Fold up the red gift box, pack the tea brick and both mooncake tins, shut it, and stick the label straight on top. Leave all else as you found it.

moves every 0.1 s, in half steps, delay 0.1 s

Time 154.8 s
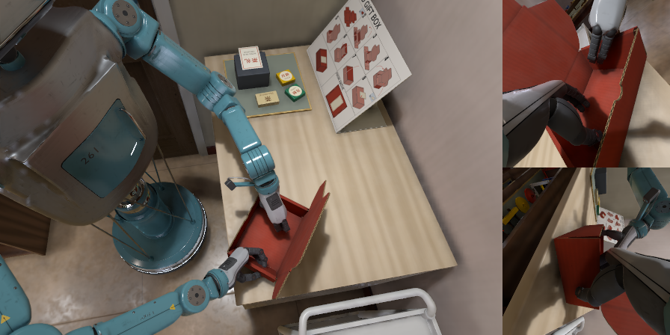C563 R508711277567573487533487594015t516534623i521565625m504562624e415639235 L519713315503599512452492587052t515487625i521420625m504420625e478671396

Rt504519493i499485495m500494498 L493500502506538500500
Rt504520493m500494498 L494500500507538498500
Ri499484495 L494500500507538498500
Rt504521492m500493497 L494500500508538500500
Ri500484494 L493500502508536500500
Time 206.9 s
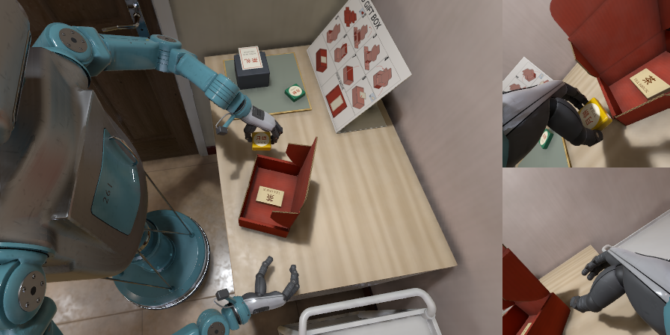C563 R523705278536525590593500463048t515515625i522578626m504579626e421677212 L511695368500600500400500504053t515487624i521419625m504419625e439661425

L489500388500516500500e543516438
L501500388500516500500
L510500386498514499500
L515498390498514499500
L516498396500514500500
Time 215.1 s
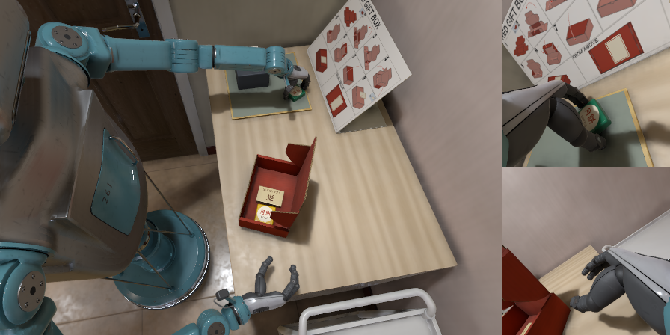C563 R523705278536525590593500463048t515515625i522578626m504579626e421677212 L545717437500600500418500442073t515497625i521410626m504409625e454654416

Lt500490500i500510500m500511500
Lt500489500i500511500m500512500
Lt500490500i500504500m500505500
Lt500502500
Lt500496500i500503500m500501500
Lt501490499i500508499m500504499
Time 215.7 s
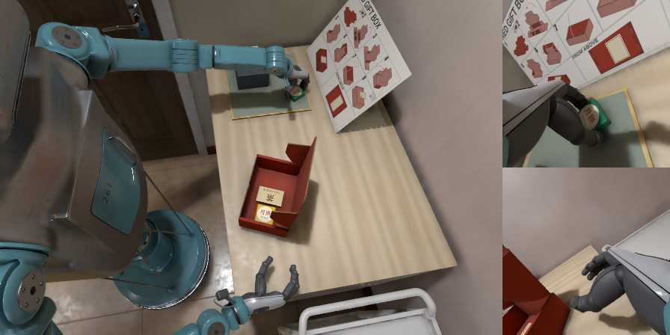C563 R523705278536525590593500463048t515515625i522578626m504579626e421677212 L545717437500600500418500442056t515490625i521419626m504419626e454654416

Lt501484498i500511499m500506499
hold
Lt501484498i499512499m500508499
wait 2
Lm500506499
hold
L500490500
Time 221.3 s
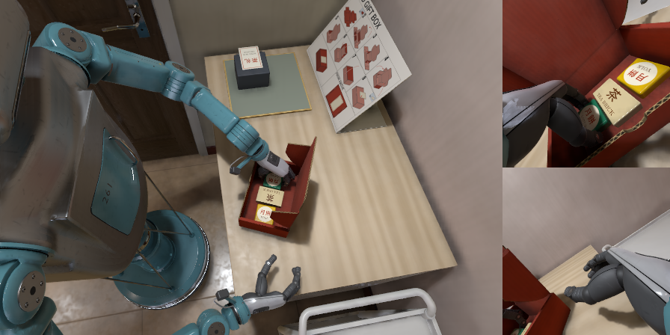C563 R523705278536525590593500463051t543530623i523599624m504592628e421677212 L522718347500600500404500526053t514489624i521421626m504421625e447669406

Rt489556461i502522484m500540477 Lt502486499i499508499
Rt487529478i501509491
Rt493509493i501502498m500504495
Rt501499501i499485509m501491507
Rt503497503i498460513m501466516
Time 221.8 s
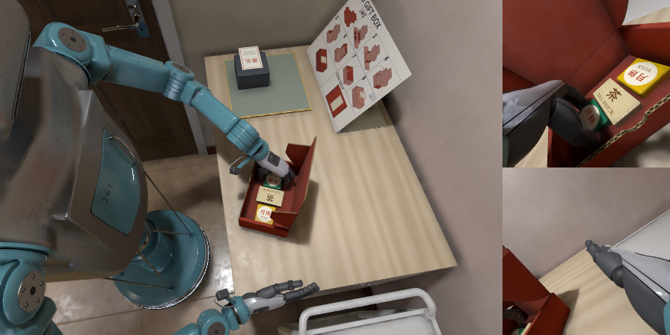C563 R523705278536525590593500463030t560601575i526640600m504652604e421677212 L522718347500600500404500526053t515489624i521421626m504421625e447669406

Rt502496503i497450505m501446511
Rt502497502i498458495m500448500
Rt502498501i499479494m500468494
Rt502498501i500492496
Ri500497498m500494497
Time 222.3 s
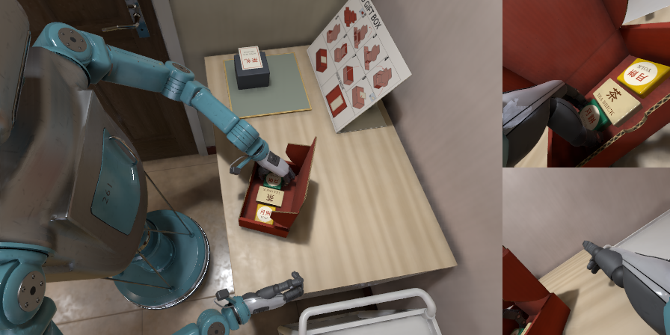C563 R523705278536525590593500463000t563597579i523583607m505590615e421677212 L522718347500600500404500526053t515489624i521421626m504421625e447669406

hold
Rm500498498 L500500500t500493500i500504500m500503500
Lt500501500i500501500m500501500
Li500499500m500499500
Lt500501500i500498500m500498500
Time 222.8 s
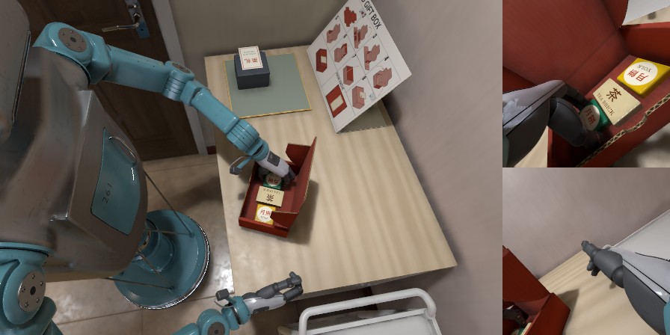C563 R523705278536525590593500463000t565596580i523580605m505584611e421677212 L522718347500600500404500526055t515491625i521421626m504421626e447669406

Lt500501500i500497500m500497500
Lt500502500i500497500m500497500
Lt500506500i500492500m500492500
Lt500504500
hold
hold
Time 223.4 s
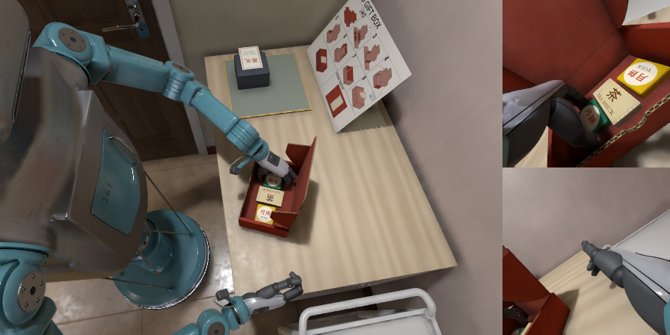C563 R523705278536525590593500463000t565596580i523580605m505584611e421677212 L522718347500600500404500526068t515496625i521412626m504413626e447669406

hold
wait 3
L500486500
L500460500
L498434499
L494418498
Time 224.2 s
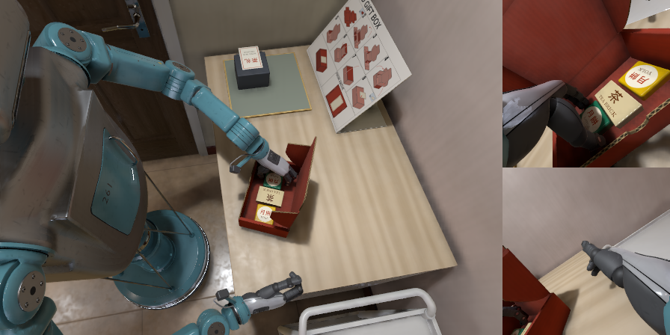C563 R523705278536525590593500463000t565596580i523580605m505584611e421677212 L522715347500600500404500526070t515496625i521411626m504411626e448668406

L487408496499500496500
L480402490495502488500
L473408484492502479500e495488524
L473424480490502470500e485498523
R497504516 L472438475490504464500
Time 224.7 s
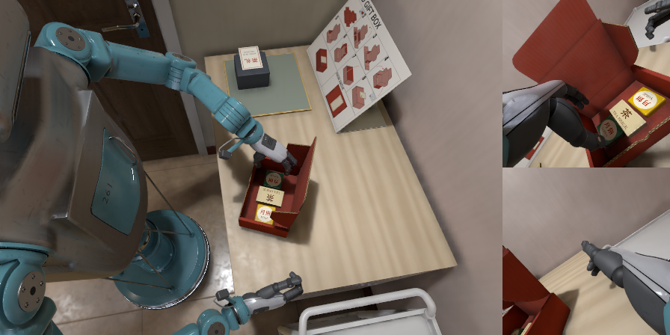C563 R523705278536525590593500463000t565596580i523580605m505584611e421677212 L518691345509600497404509527070t515496625i521411626m504411626e449664411

R495510546 L472442473490504462500
R494514571 L474442476488504461500
R492516579 L476442476488504461500
R501522575 L476442476488504463500
R518526568 L476444474488504463500
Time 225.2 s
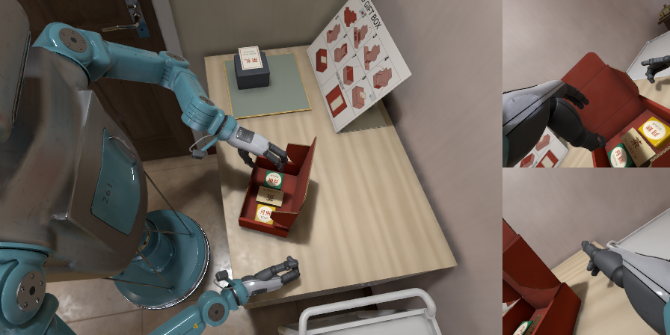C563 R522707290536524590593500463000t565596580i523580605m505584611e422682220 L513675338541590486414543527070t515496625i521411626m504411626e443668414

R529526565 L484446475488502461500
R531522565 L495446474488502461500e487518488
R523518563 L511446470488502461500
R511510555 L526450468488502463500
R496504541500502500500 L535452466488500463500
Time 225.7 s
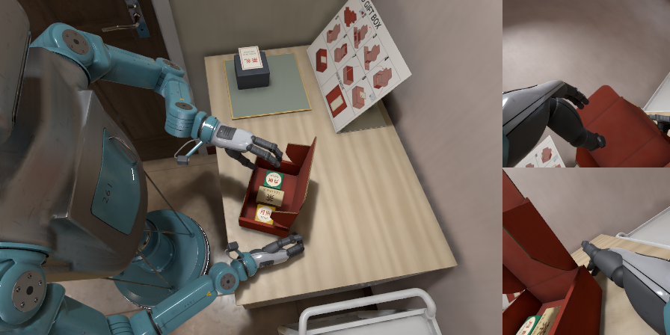C563 R528713308536524590593500463000t565595580i523580605m505584611e428688237 L511659331568569476435572523070t515496625i521411626m504411626e438673411

R485502523 L539452468488500461500
R483500510 L541452466487500461500
R489500503 L543452467487500461500e506518445
L543450467487500461500
L541450468488500461500
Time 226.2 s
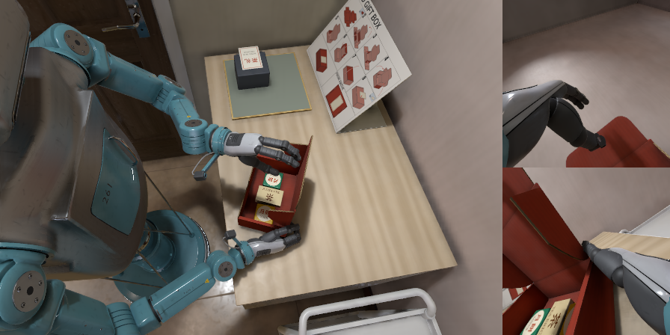C563 R526714313537524590592500462000t564596579i523580605m505584611e426689242 L522645322587539470463592513070t515496625i521411626m504411626e439678399

L551464469489500468500e511512426
L570486466491500474500e536490442
L566500473494500484500e542478464
L535502487
hold
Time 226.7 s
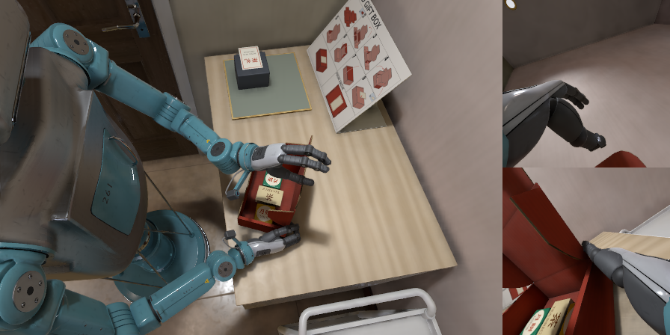C563 R526714313537524590592500462000t564596580i523581605m505584611e426689242 L537638313593513467487599504070t515496625i521411626m504411626e445678384

L498500501
hold
L498502501
L488512505502500501500
L479522508
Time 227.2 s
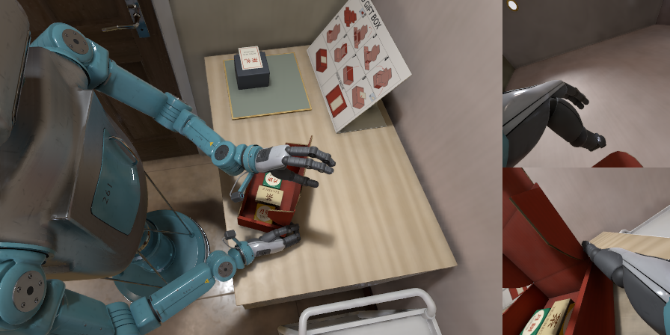C563 R526714313537524590592500462000t564596580i523581605m505584611e426689242 L537638313594513467488599504070t515496625i521411626m504411626e446678383

Rt500499501 L470520510
L466514511
L464510510
L462510510
L464512510
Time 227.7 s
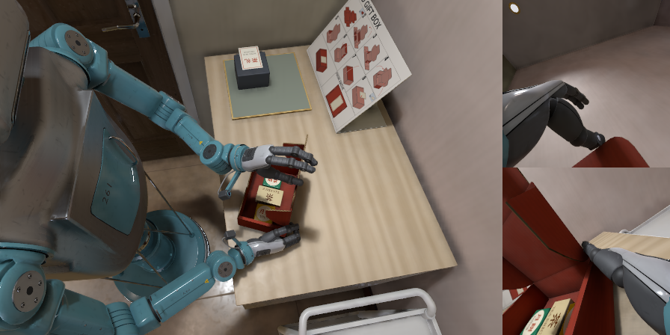C563 R526714313537524590592500462000t564595580i523581605m505584611e426689242 L529642315594513467488599505067t515493625i521411626m504411626e439681387

L464514510
L468520509t499505500
Rt500501499 L471528508t499507499
L477536506503500505500t499510499
L484540504504500509500t499514499
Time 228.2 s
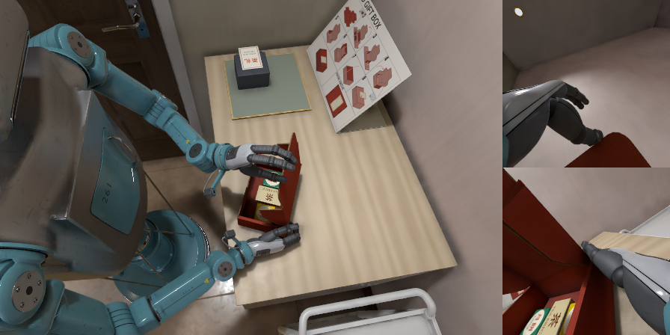C563 R525714313537524590592500462000t564595580i523581605m505584611e426689242 L520645318594513467488599504059t515485625i521411626m504411626e432684391

L496532501504500509500t499519499
Lt499525499
L509520498t499530499
Lt500534498
Lt500535497
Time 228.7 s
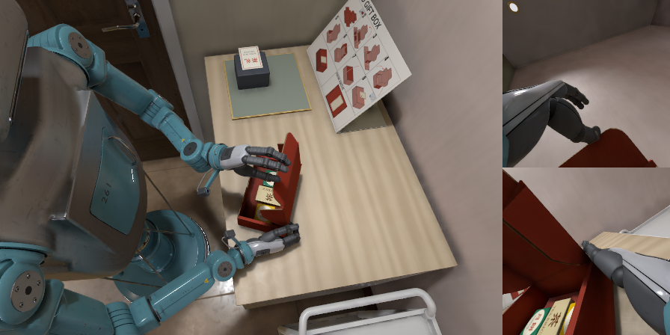C563 R525714313537524590592500462000t564596580i523581605m505584611e426689242 L518648319593517467484599506056t515482624i521411626m504411626e429685393

Lt500530495
hold
Lt499508498
Lt499501499
Lt499498500
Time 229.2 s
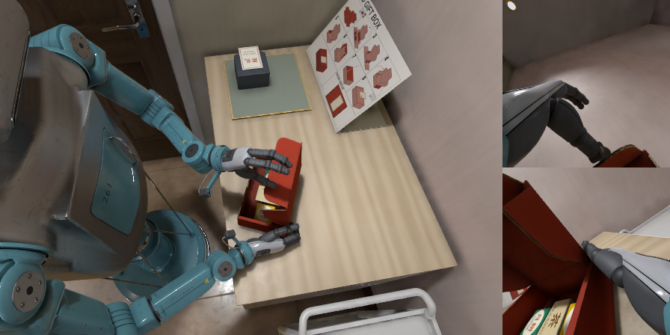C563 R526714313537524590592500462000t564596579i523580605m505584611e426689242 L519650318593518467483598506087t515513622i521411626m504411626e429685393

Lt500495500
Lt500493500
Lt500494500
Lt499497500
hold
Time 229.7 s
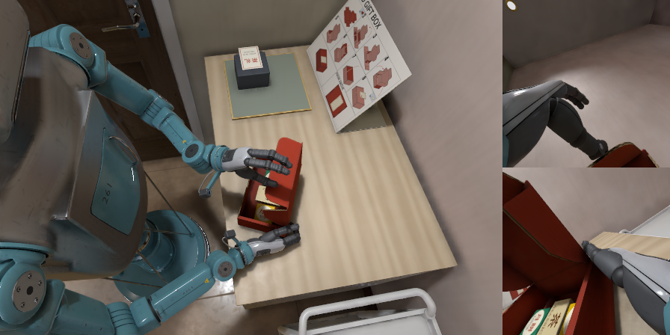C563 R526714313537524590592500462000t564596579i523580605m505584611e426689242 L519650318593518467483598506077t515503622i521411626m504411626e428685393

Lt499500499
Lt499501500i500499500m500501500
L496510501501500504500t500492502i500504500m500507500
L488522505505500512500t500487502i500510500m500512500
L484530506507500519500t500487501m500512499e486500519
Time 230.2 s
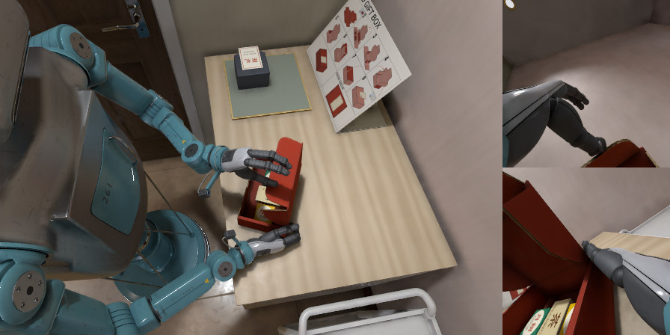C563 R526714313537524590592500462000t564596579i523580605m505584611e426689242 L518652319592520467481598507068t515496624i521413626m504415626e428686393

L482534505506500521500t500490500i500510499m500505499
L488532505508500523500t500498500i500505500m500503500
L493530502510500530500t500498500i500504499
L500524500511500534500i500502500
L502524499513500535500t500493499i500506499m500504499
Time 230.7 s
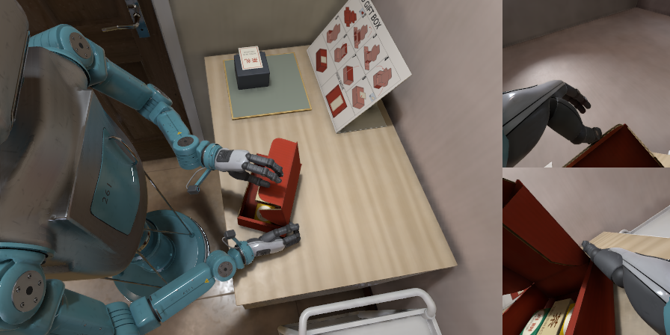C563 R526714313537524590592500462000t564596579i523580605m505584611e426689242 L514660320585543470460590514042t515481624i521424625m504424625e427685397

L504524499513500535500t500501500i500500501m500500499
L507524498512500537500t499505501i500499500m499500500
L507524496512500537500t499509502m500499501
L507524496512500537500t498510502e547474497
L507524498512500537500t498510501e546474493
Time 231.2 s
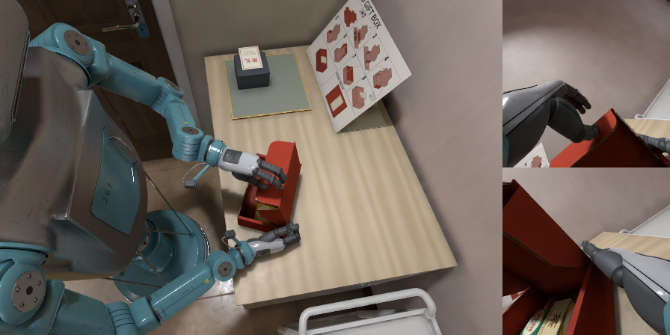C563 R526714313537524590592500462000t564596579i523580605m505584611e426689242 L515667320567570477434571524037t516477624i521425625m504425625e438679399

L507522498512500537500t499509501e545474488
L507520498512500537500
L507518498512500537500t498506500
L509518498513500535500
L509518498511500534500
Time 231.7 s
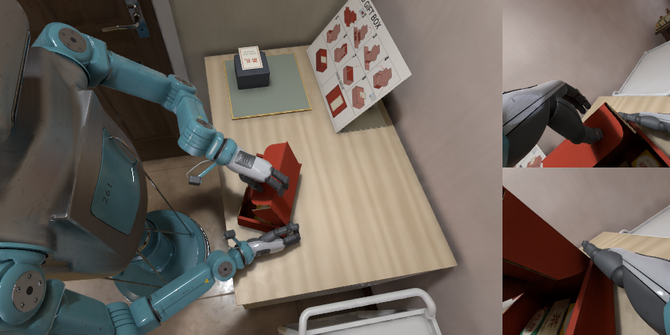C563 R526714313537524590592500462000t564596579i523580605m505584611e426689242 L515672319540590486415543530045t515485625i521425625m504425626e449672395

L509518498511500534500t499501500
L509518498511500534500t499500500
L502522499510500530500t499498500
L496528501508500523500t499497500
L489534503502498507500t499496500
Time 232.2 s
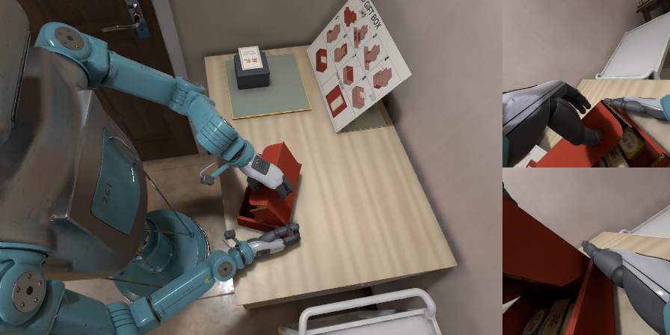C563 R526714313537524590592500462000t564596579i523580605m505584611e426689242 L515677319512599496407513534046t514486624i521425625m504425626e457666388

L484534506496498491500t500496500
L484526506495500488500t500495500
L493514504t500495500
Lt500495500
Lt500495500
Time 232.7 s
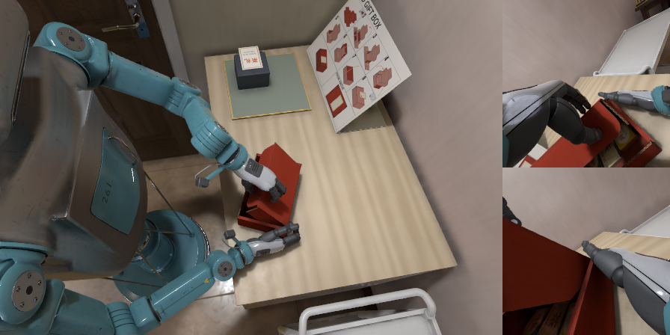C563 R526714314537524590592500462000t564596579i523580605m505584611e426689242 L511682320514599495407515533043t515484625i521425625m504425626e454670390

hold
hold
L496516501498500493500t500496500
L487530502497500489500
L482538505494500484500
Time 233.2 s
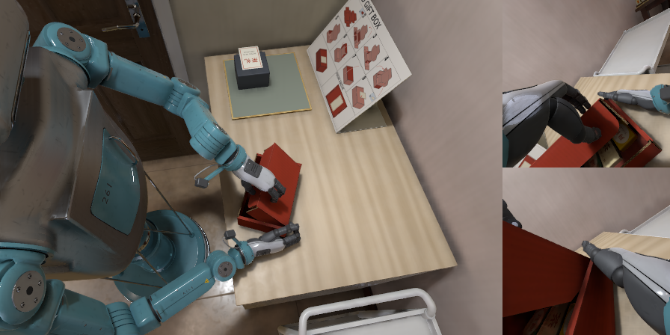C563 R526714313537524590592500462000t564596579i523580605m505584611e426689242 L510684321516599495407517533042t514482625i521425625m504425626e453670391

L482538505492500477500t501496499
L484536504490498476500e449528533
L484534504492500479500
L487528502494500486500t501497500
L489526501
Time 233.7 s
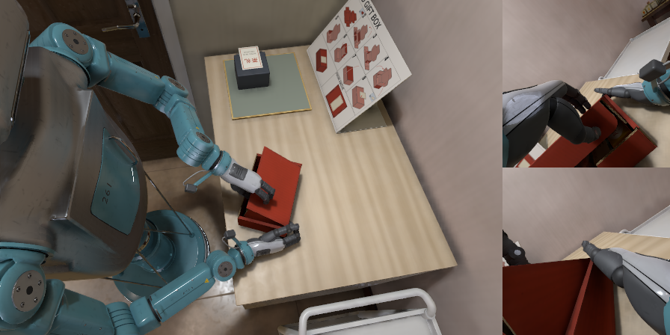C563 R526714314537524590592500462000t564596579i523580605m505584611e426689242 L506692322531594489411533532041t515481624i521425625m504425626e442677398

L491524502501500502500t501497500
L494524500503500511500
L496518499503500511500m500502499
Lt500494499m500501499
Lt500491499i500503500m500502500
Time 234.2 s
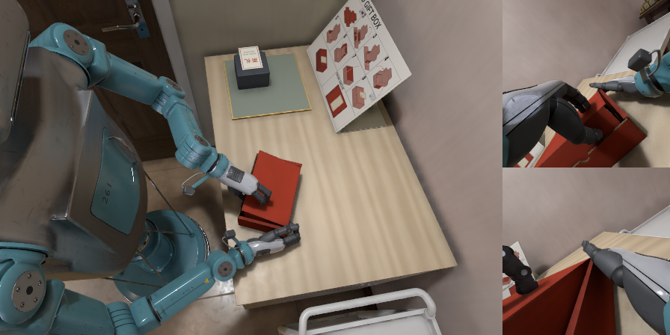C563 R526714313537524590592500462000t564596579i523580605m505584611e426689242 L504697322528595491410530532046t515485625i521424625m504423625e439678399

Lt500490499i500504500m500503500
hold
L500508500502500507500t500492499i500503500m500502500
L502516501506500516500t500498500i500498500m500498501
L502520501506500521500t500505500i500493500m500494501
L501522502504500516500t500507500i500491500m500492501
L502522501502500509500t500507499m500492500
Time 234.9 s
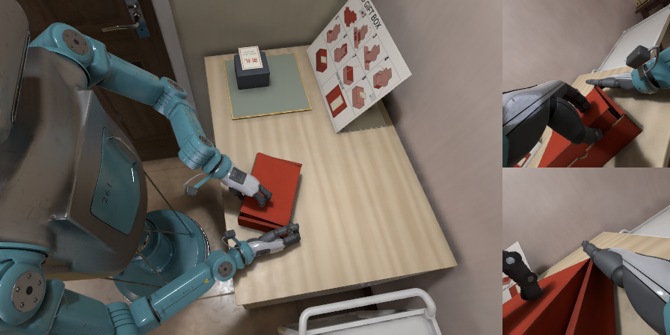C563 R526714313537524590592500462000t564596579i523580605m505584611e426689242 L504699323520598494408521533048t515485625i521422625m504422625e441678397

L500520500501500504500t500504500
L500520500501500504500m500496500
L501520498500500506500
L501518498501500504500
hold
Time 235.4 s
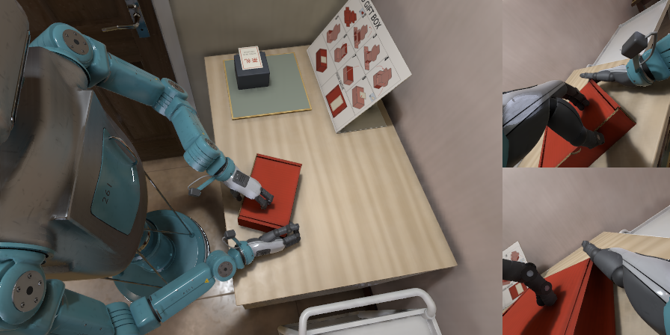C563 R526714313537524590592500462000t564596579i523580605m505584611e426689242 L504703323515599495407515533061t515491625i521416625m504415625e441678397

L500510500501500502500m500498501
L500504500
L500498500
L500492500m500498501
L501486498m500499501
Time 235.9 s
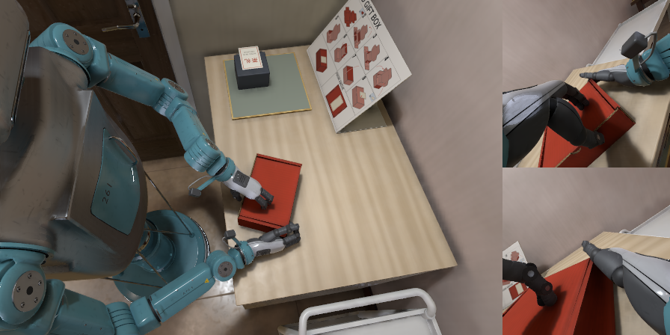C563 R526714313537524590592500462000t564596579i523581605m505584611e426689242 L503703323514599496407514533062t515491625i521415625m504414625e441678396

L501482498m500501500
L500484500m500502500
L500484500
L500472500
L500454500m500501500e523484498
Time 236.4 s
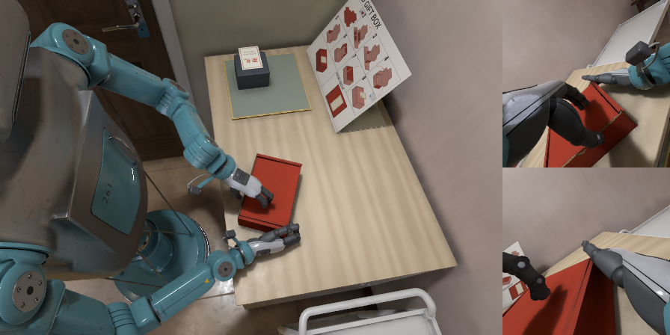C563 R526714313537524590592500462000t564596579i523581605m505584611e426689242 L503700323513599496407514533061t515491625i521415625m504415626e443677396

L501454498
L501472498
L500492500
hold
hold
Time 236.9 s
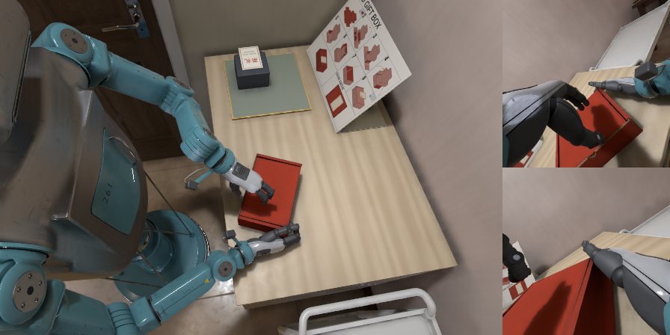C563 R526714313537524590592500462000t564596579i523581605m505584611e426689242 L503692323513599496407514533061t515491625i521415625m504415626e446674395

L505502526499484502500
L510504553499468504500
L510506565501460504500
L510506565501460502500
L510506565501460502500
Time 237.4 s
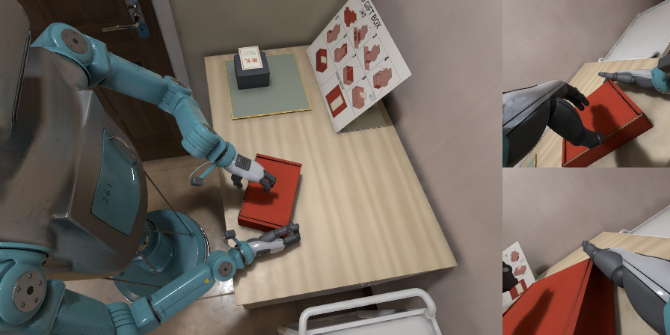C563 R526714314537524590592500462000t564596579i523581605m505584611e426689242 L505692332512599497402512516061t515491625i521415625m504415626e444675397

L512504566499460502500
L510504565499460504500
L510504565501460504500e497498512
L510506565501460504500
L513508564501462502500
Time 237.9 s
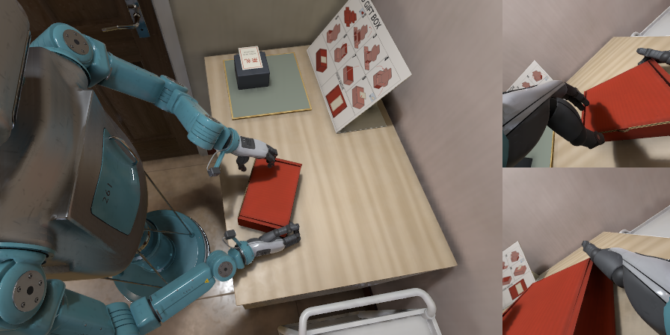C563 R526714313537524590592500462000t564596579i523581605m505584611e426689242 L508693349509600501402509480061t515491625i521415625m504415626e442676400

L508526557501462502500
L505546545501464502500
L500564527499470502500
L499568510500478500500
L506552495500486500500
